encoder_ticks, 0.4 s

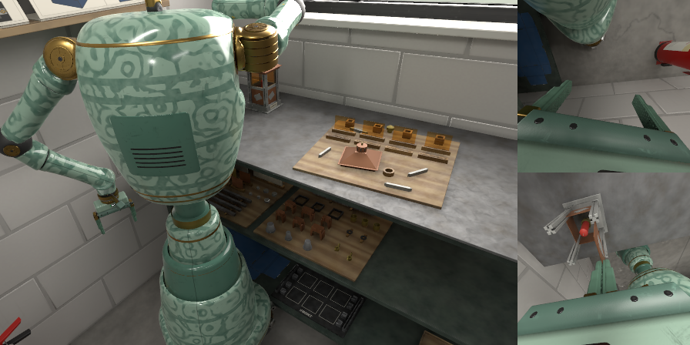R joints 103 25 -97 86 146 -103 -52, 463 -78 1114, -21 16 -96, -60 -80 0, 1. L joints -10 52 -55 97 33 -55 103, 131 324 646, 1 1 -100, -56 83 0, 110. Torso joints 402. Base. Camera -871 -263 1497, 84 4 -54, 1 -100 -6
3219,2333,945,3024,3708,874,1462,1,1936,2635,1427,3146,2426,1426,3225,110,402,0,0,2048

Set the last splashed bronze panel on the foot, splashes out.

3197,2334,945,3025,3682,890,1453,0,1937,2635,1427,3146,2426,1426,3225,110,402,0,0,2048
